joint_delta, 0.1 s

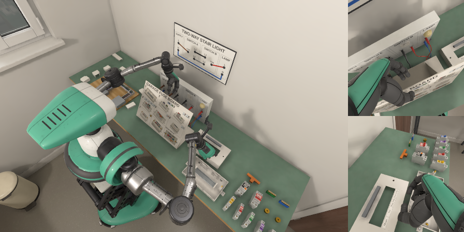R joints 81 89 -77 125 57 -86 140, 453 -399 172, 46 24 -86, 0 -96 -26, 14, tips 17 27 106, 17 67 108, 6 44 74, -10 40 66, -22 39 60. L joints 99 11 -66 59 85 -101 57, 538 -18 306, -53 -25 -81, -84 0 54, 35, tips 15 -22 124, 23 -72 126, 6 -72 125, -10 -40 66, -21 -39 59. Torso joints 291. Base. Camera -54 -569 1146, 44 39 -80, 68 -73 2

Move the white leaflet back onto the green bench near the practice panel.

R503500503500502497499499t500500500i500501500m500500500r500500500l500500500 L513571492612547486552499t500500500i500500500m500500500r500500500l500500500 T498 B500500500
